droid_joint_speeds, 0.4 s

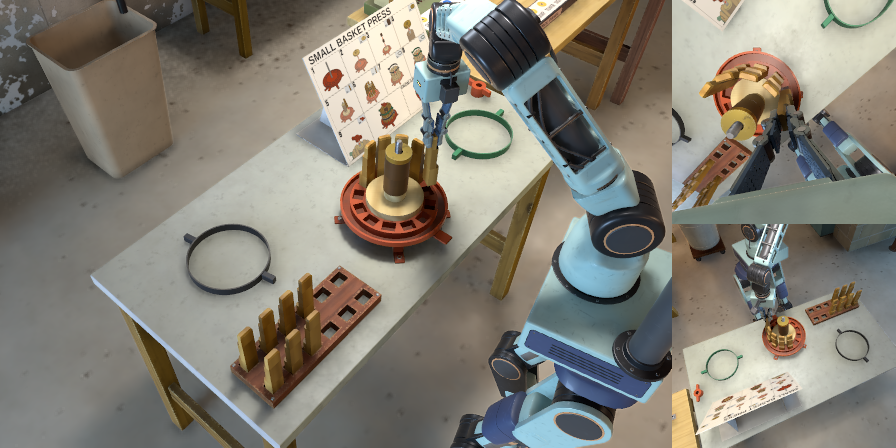R joints -23 38 -65 110 41 59 -19, 431 -199 237, 0 0 -100, -66 -75 0, 11. Torso joints 408. Base. Camera 77 817 1176, 33 -56 -76, -87 -50 -1

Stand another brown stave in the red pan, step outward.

[0.08, 0.06, 0.12, 0.05, 0.11, -0.12, -0.07, 1.00, 0.000, 0.000, 0.000, 0.000]
